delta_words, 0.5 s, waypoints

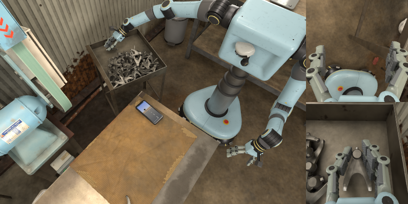R -284 1081 1090, -68 57 -46, -56 0 83, 20. L 499 1066 286, -37 91 -19, -89 -29 35, 104. Camera 1067, 4 86 51, 100 -4 0

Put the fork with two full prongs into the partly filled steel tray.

R down 10 tipaway 0 close 20 L right 0
